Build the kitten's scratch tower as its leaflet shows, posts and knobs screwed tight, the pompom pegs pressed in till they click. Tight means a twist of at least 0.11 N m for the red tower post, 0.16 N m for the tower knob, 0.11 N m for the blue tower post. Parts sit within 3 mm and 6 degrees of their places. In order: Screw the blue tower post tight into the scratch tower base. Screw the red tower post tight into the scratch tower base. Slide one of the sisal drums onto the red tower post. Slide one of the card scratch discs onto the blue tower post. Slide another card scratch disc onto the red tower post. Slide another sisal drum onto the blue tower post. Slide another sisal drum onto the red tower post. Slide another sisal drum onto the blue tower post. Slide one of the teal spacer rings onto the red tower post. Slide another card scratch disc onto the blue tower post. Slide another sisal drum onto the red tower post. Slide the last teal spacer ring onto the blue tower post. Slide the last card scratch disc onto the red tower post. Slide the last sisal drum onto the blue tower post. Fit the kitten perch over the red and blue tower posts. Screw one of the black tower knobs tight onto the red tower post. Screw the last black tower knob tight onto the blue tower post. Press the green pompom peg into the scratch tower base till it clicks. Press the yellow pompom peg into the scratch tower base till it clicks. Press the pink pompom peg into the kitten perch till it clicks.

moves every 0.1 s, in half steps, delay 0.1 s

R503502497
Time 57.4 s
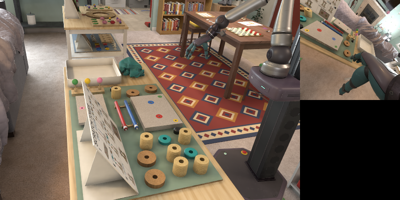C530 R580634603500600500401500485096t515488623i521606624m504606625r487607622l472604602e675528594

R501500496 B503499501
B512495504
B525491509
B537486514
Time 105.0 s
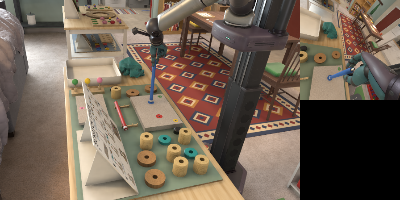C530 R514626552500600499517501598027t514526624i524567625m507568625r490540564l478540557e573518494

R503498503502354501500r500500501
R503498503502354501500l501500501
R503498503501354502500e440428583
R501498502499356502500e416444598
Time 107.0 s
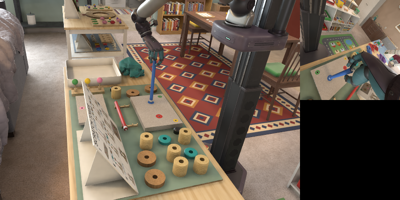C530 R514626552499600500582501443027t514526624i524567625m507568625r490540566l479540559e542517525

R500500500501362498500t501505500i500495500m500495500
R500498500500402500500i500490500m500490500
Rt500505500i500495500m500495500
R501498504502484501500t500504500i500495500m500495500
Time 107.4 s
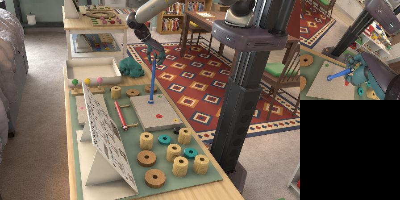C530 R514626552500600499598500519019t515529624i524563625m507563625r490540566l479540559e549519514

Rt500504500i500497500m500497500
Rt500501500i500499500m500499500
Rt501505498i499498499m499498499r500500499
Rt501511496i499496498m499496497r500500497l500500498
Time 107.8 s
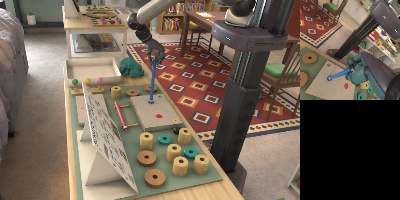C530 R514625552500600500597500526013t515531625i524559626m507559625r490540566l479540559e550519513

Rt502515495i499494498m499494497
Rt501513496r500500497l501500497
Rt501513496i499494498m500495498r500500497
Rl501500498
Rr500500497l500500498
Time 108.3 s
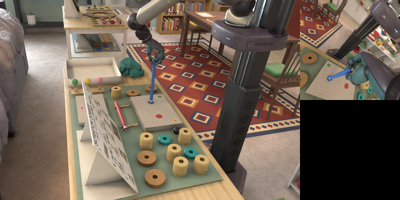C530 R514626552500600500597500526010t515533624i524558625m506558624r490540562l479540556e550519513

Rl500500498
hold
Rr500501497l500501498
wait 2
R501498502500548500500r500501499l500501499
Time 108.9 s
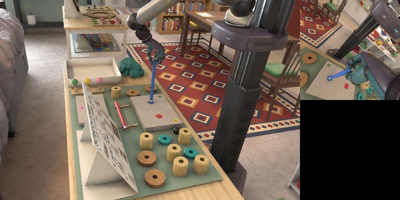C530 R514626552500600500597500525010t515533624i524558625m506558624r490541558l479541553e550519513

R501498502500594500500
R501500504498632499500
R501500502498642501500r499501499l500500499
R501498502498646501500
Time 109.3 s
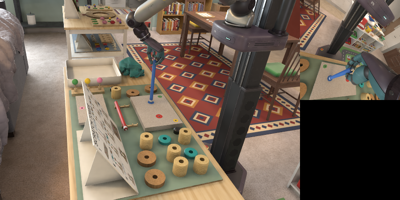C530 R514626552500600501599500484010t514533624i524558625m506558624r490542557l478542552e545519519

R502498501500646500500
R502498501498646499500
R502498501498646499500
R502498501499646502500e514456518
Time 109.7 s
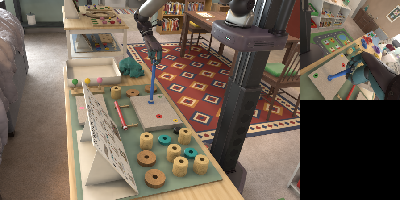C530 R514626552500600501553500415010t513533624i524558625m506558624r490542556l478541551e541514528

R502498501499646502500
R502498501499646502500
R502498501499646502500e540452482
R500498500500646500500
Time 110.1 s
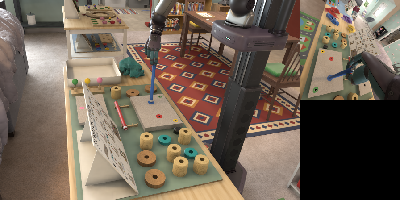C530 R514626552500600500470500405010t514533624i524558625m506558624r490542556l478541551e544506531

R500498500500644500500t504513496i498494498r500501499e562464446
R501498502500646500500
R501498502502646501500
R501498502502646501500t502514496m500497499e597494400
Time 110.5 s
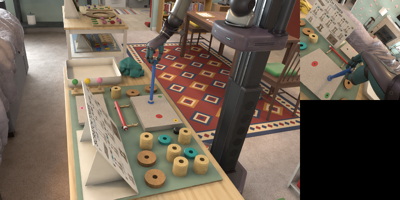C530 R514626552500600500408500460010t515533624i524558625m506557624r490543556l478541551e554500524

R501498502502646501500
R501498502501646502500
R504500501499646502500
R504500501499646502500e581584399
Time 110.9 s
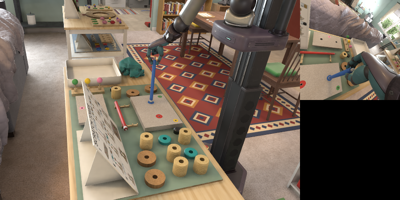C530 R514626552501600500410500543010t515532624i523557625m506557624r490543556l478541551e570500507

R502500501500646500500
R502500501500646500500
R502500501500646500500
R502500501501646498500
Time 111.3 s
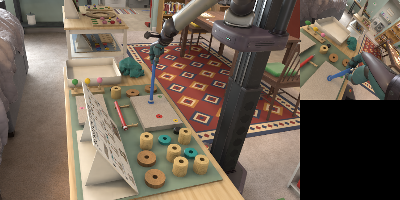C530 R514626552500600499473500596010t514532624i523557625m506557624r490543556l478541551e579514493

R502500501501646498500
R501500502501646498500
R501500502501646498500
R501500502498644499500
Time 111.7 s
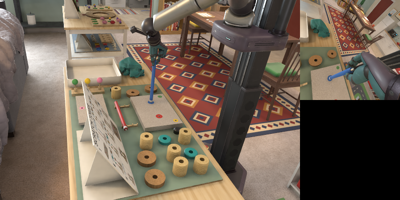C530 R514626552499600500556500583010t513533624i523558625m506558624r490543556l478541551e567524496

R501500502498636499500
R501500502496598499500
Rt503510497i499495498m500497499
R501498502498518499500t501503499i500498499m500499499
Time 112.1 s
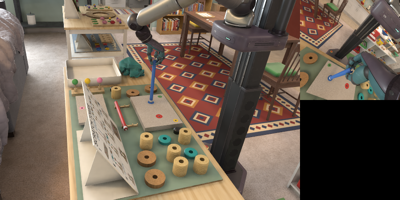C530 R514626552499600501598500520010t513533624i523558625m506558624r490543556l478541551e552527507

Rt500499500i500501500m500501500
Rt500497500i500503500m500503500
R501500502500492500500t500495500i500505500m500505500
R501500502500452500500t501493500i500508500m500508500r500498504l500499504
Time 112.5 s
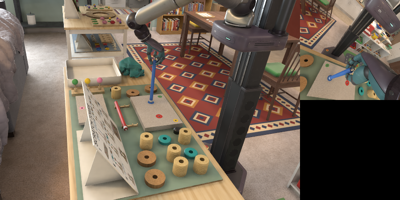C530 R514626552500600500599500512013t513531624i524560625m506560625r490543556l478541551e551527508

R502500501500406500500t502496500l500499503
R502498501500372500500m500504501r500498507l501498506e581492430
R502498501500360500500l501500503
R502498501500356500500r500500504l500500503
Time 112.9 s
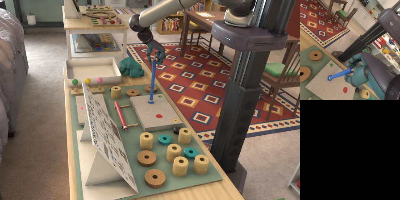C530 R514626552500600500585501552026t515526624i524567625m506567625r490541560l478540554e558526502

R501498502502354501500r500500502l500500502
R501498502502354501500r500500502
R501498502502354501500r500500502
R502498501502356501500l501500501
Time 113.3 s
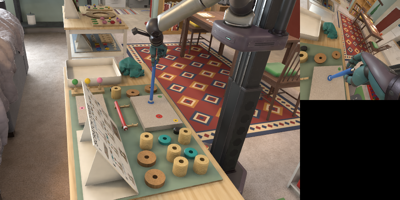C530 R514626552500600499517501599027t515526624i524568625m506568625r490541564l478540558e574520493

R501498502502356501500
R503498503502356501500
R503498503499354502500l500499501
R504498501499354502500e407432614
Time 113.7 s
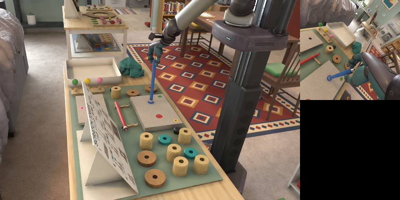C530 R514626552501600500437500578027t515526624i524568625m506568625r490541566l479540559e577507498

R502498499498354501500e398456620
R503498495498356501500
R505498495496356499500e404496611
R506498500496356499500
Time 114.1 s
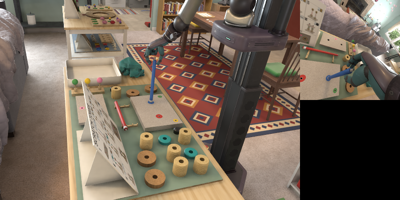C530 R513626552500600502400500503027t515526624i524568625m506568625r490541566l478539560e561498516

R506498502496354499500e424524583
R505500503496354499500
R507500504497356497500
R507500506499356498500e456548524
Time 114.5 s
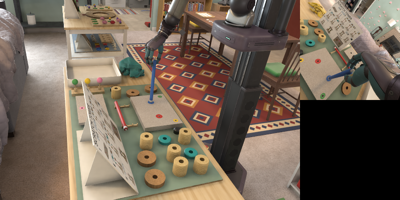C530 R513626551499600501433500426027t515526624i524568625m506568625r490541566l478539560e548500531

R505498505499356498500e465552505
R503498505499356498500
R503500505501356498500
R502500507501356498500
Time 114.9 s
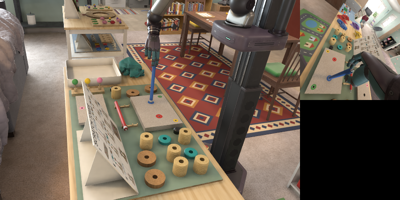C530 R514626551499600500511500401027t515526624i524568625m506568625r490541566l478539560e542508533

R503500505501354498500
R501498502501356498500
R499498502501356498500
R499498502500356500500
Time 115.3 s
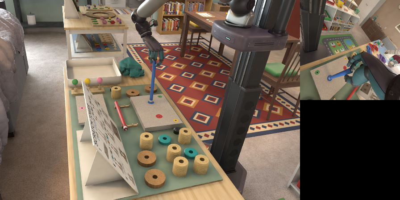C530 R514626552499600500582500443027t515526624i524568625m506568625r490541566l478539560e542515527

R499500502500362500500t500505500i500495500m500494500
R502500501500402500500t500502500i500498500m500499499
R502500501502448499500t501505499i500498500m500497499r500500499l501501499
R501498502t500503500i500496500m500495500r500499500l501500500
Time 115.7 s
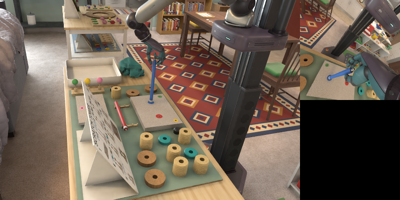C530 R514626552500600499598500518021t515529624i524565625m506564625r490541566l478539560e548517516

Rm500496501
Rm500496501r500500501
Rt500503500i500496500m500496500
Rt500499500i500498500m500499499
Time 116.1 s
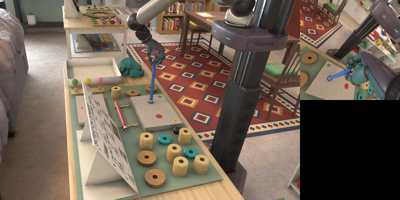C530 R514626552500600500597500525015t515531624i524561625m506561626r490540566l479539560e549517515

R501500502t500504499m500498499r500500499l500501499
Rt501509498i499498499m500496498r500500497l500500498
Rt501512496i499497498l501500497
Ri499496498m500496498r500500497l501500497
Rt501511497i499494499m500494498r500500497
